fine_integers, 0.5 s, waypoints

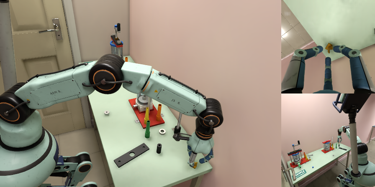R 558 -325 49, 0 0 -100, 86 50 0, 34, tips 0 -25 147, 21 12 147, -21 12 146. Base. Camera 158 -691 741, 31 73 -60, 93 -36 3
55766,-32517,4934,-15628,-27246,-33,3353,0,-2476,14660,2149,1249,14653,-2137,1233,14648,0,0,0

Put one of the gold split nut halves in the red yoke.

55681,-32514,2702,-15639,-27242,-33,3395,0,-2495,14665,2176,1245,14685,-2160,1255,14658,15,0,0
